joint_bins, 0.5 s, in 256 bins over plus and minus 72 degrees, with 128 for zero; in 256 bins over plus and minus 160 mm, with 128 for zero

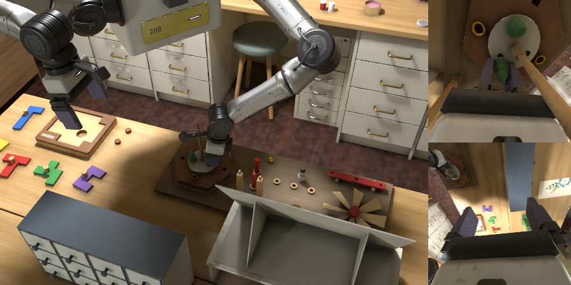R joints -7 122 16 127 -61 65 -2, 389 -343 525, 18 12 -98, 66 -75 3, 94. L joints 76 9 -129 110 -118 48 -12, 294 -16 88, -10 -15 -98, -82 58 -1, 25. Torso joints 732. Base. Camera 1169 -419 1149, -63 30 -72, 47 88 -5

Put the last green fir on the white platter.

128 128 128 128 128 128 128 255 128 128 128 127 128 128 128 59 128 128 128 128
